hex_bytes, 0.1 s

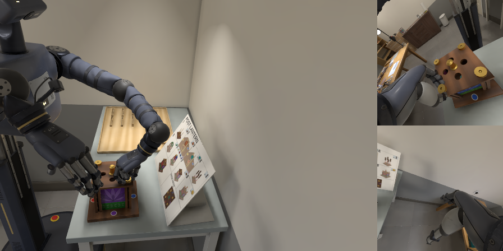R -211 400 416, 0 100 0, 96 0 -27, 96, tips 15 -12 123, 21 106 124, 4 106 125, -13 107 122, -28 104 102. L -153 646 687, 0 100 0, 93 0 37, 19, tips 16 -30 124, 24 -64 125, 6 -64 125, -10 -41 57, -22 -41 51. Base. Camera 817, 6 50 86, 99 -11 0

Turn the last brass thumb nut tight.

8008008008008008000008008008008008008008008008008008008008008008008008008007FB7FC5AEC1C7FD8148037FC7ED8028007EA802800800800800800800800800800
